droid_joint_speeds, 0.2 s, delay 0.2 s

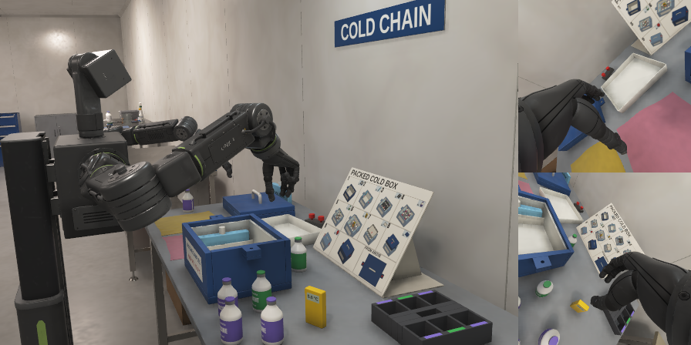R joints 144 87 -121 117 102 -72 2, 432 -342 312, 1 0 -100, 87 50 1, 34, tips 13 16 105, 20 63 105, 5 62 105, -9 34 55, -18 33 50. L joints 104 85 -95 125 71 -69 44, 461 329 235, 0 0 -100, -100 0 0, 81, tips 13 10 103, 18 -89 104, 3 -90 105, -11 -90 102, -24 -88 86. Torso joints 722. Base. Camera 37 -1341 563, 33 93 -18, 94 -34 -4

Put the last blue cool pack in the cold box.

[0.00, 0.01, 0.00, 0.00, 0.00, -0.01, -0.01, 0.58, 0.000, 0.000, 0.000, 0.000, 0.000, 0.000, 0.000, 0.000, 0.000, 0.000, 0.000, 0.000, 0.000, 0.000, 0.000, 0.00, 0.00, 0.00, 0.01, 0.00, -0.01, 0.01, 0.00, 0.000, 0.000, 0.000, 0.000, 0.000, 0.000, 0.000, 0.000, 0.000, 0.000, 0.000, 0.000, 0.000, 0.000, 0.000, 0.000, 0.035, 0.167, -0.12]
